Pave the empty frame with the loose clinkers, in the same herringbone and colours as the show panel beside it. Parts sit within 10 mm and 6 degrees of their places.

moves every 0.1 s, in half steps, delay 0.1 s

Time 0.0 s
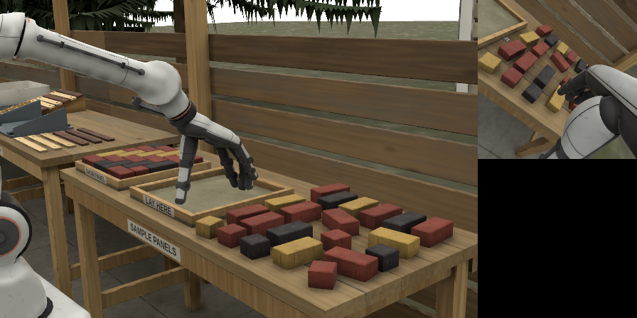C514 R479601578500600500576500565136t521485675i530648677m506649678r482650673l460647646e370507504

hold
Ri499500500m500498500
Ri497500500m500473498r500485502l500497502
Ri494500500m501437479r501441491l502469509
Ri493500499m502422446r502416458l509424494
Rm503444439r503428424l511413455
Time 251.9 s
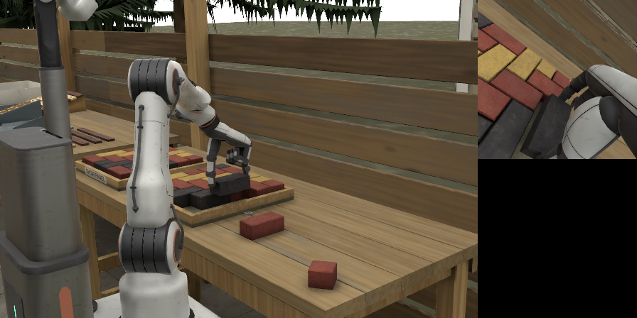C514 R487631704500600500580500559077t521500677i521632679m509564589r486560580l469559573e450539580

R499514498
R499516498
R497518500
R499522498
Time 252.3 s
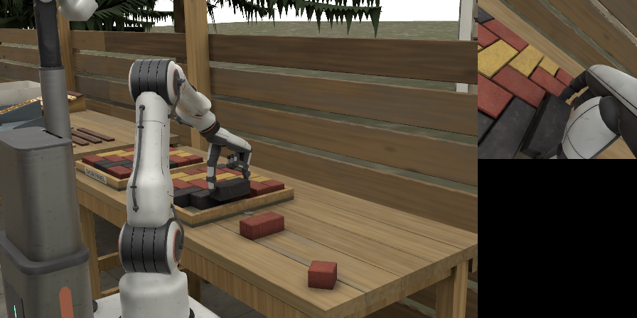C514 R487635704500600500580500559077t521500677i521632679m509564589r486560580l469559573e450540581

R499528498
R500526497t503540499l500500499
R500520497
R502512496
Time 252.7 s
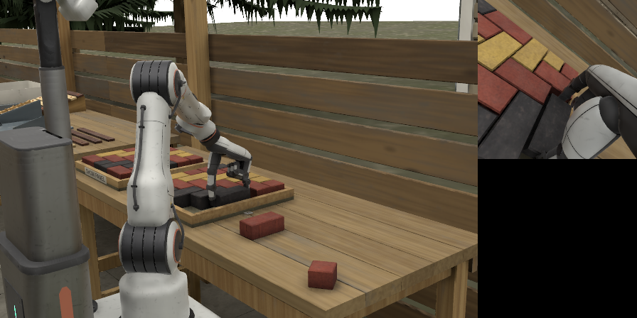C514 R486642704500600500580500560077t522500677i521632679m509564589r486560580l469559572e450541583

R500510497t501531500i501471500
R500504497t500510501i500490501
Rt499499500i500501500
hold
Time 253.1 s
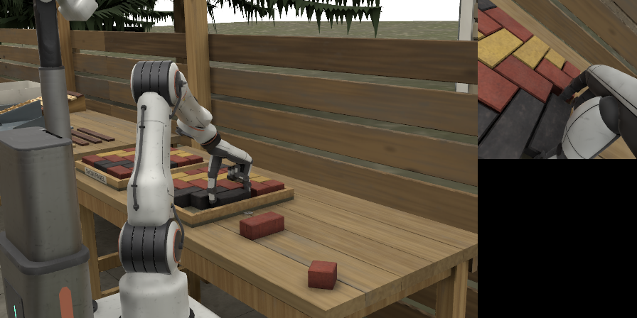C514 R487644704499600500580500560078t522500677i521634678m509564589r486561580l469559572e451541584

Rt500498500i501500500
Ri500499500
R498498497500500497500
R497494495504500492500i500499501
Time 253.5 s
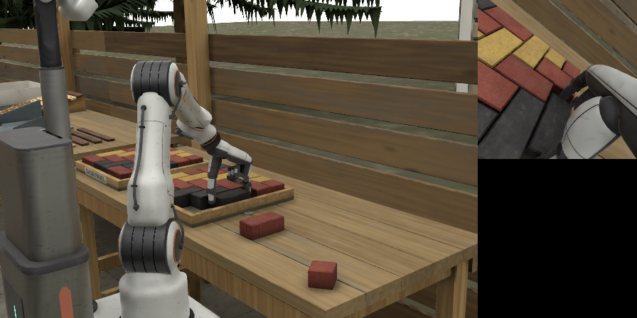C514 R487644704500600500580500559081t522497677i522635678m509564589r486561580l469559572e451541584

R497488495511500488500
R498484494515500483500i500498501
R500482497513500481500
R509490506509500489500i500499500
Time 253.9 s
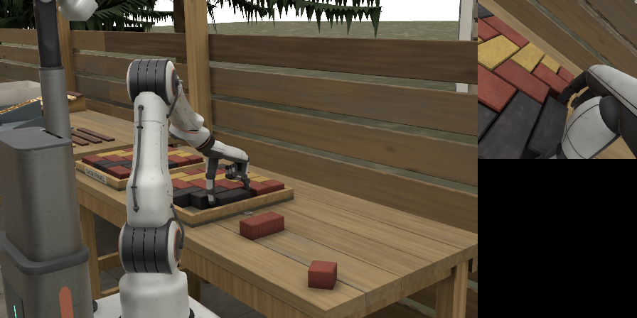C514 R487642704510599508580487559081t522496677i522634679m509564589r486561580l469559572e449540581

R520496515t500502500
R524498517
R523498516t500508502
R515498507t500508502
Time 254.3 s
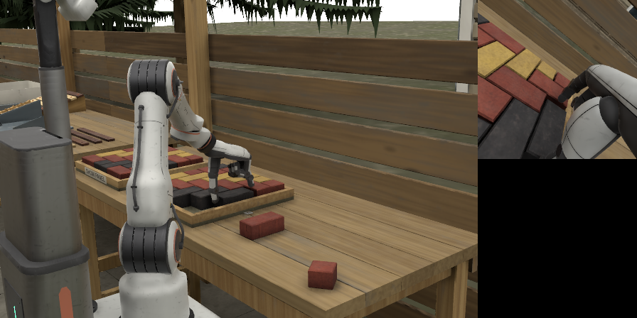C514 R490641707513599510579483559085t522492676i522634679m509564589r486561580l469559572e449540582

Rt500510502
R504498499t500511502
Rt500510501
Rt500510501r501500500l500500501
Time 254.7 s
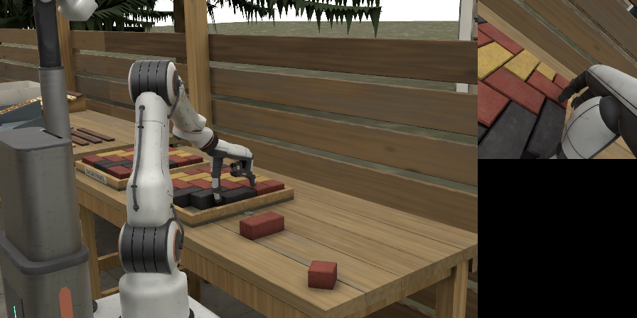C514 R491641708513599510579483559082t522495677i521634679m509564589r486561580l469559572e450541583

R502498499
hold
Rr499500500
R502496499t500505501i500502500
R500482497498500501500
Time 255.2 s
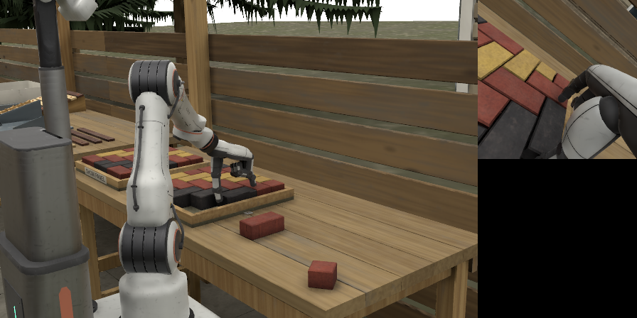C514 R491641708513599510579483559079t522498677i521634679m509564589r486561580l468559573e450541583

R499466496
R509450482495498506500t500504501
R521444461489496512500t501500500m500500501r500500501
R538456435487492516500t500495499i500501499m500499507r500498506l500500503
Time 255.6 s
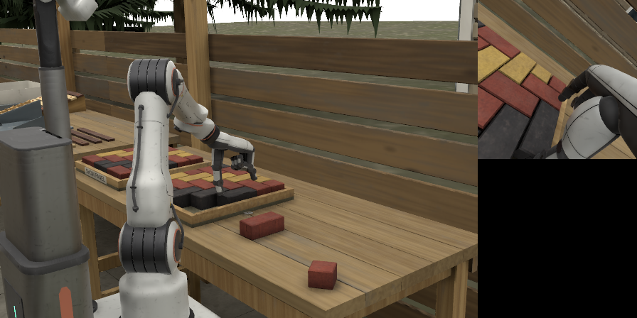C514 R492634705510599507579487560076t522502678i521636679m509564589r486560580l468559573e450539580

R547480416487488516500i500502499m500498517r500497514l502496512
R551496409491486511500t499503499i500496499
R551498406495486506500t500510500i500490500
R549500402500486503500t500511500i500488500r500500502
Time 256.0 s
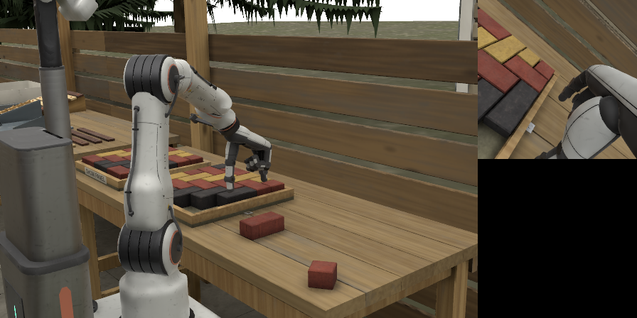C514 R502630687501600500574499567076t522500677i522634678m509562605r486557593l470555584e451536568

R547500404500486500500t500511500i500488500
R549500402499486498500t500510500i500488500
R549500405497486500500t500510500i500488500
R543502411498488501500t500509500i500488500
